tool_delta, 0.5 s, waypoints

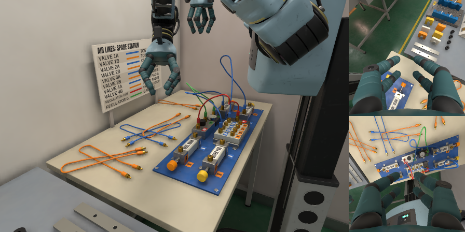R 103 29 901, 0 100 0, 75 0 66, 26, tips 18 -21 131, 19 22 130, -19 21 131, -19 -21 131. L -41 158 546, -5 77 -64, -100 0 8, 26, tips 19 21 131, 19 -21 131, -19 -21 131, -19 21 131. Base. Camera 495, -1 40 92, 100 2 0

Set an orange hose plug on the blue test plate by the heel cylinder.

R655541541470502438499i500500500m500500500r500500500 L500500500500500500501i500500500m500500499r500500500 B500500500
